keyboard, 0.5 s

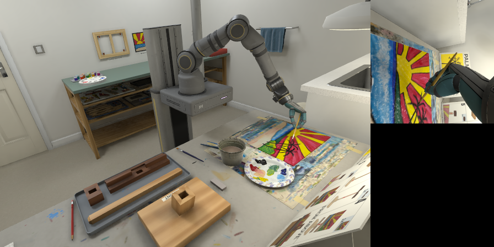R 462 488 846, -18 88 -43, 93 0 -37, 0, tips 13 35 105, 17 44 105, 4 46 106. Base. Camera 551, -4 45 89, 100 10 0

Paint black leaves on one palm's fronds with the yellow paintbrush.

> a1 f1
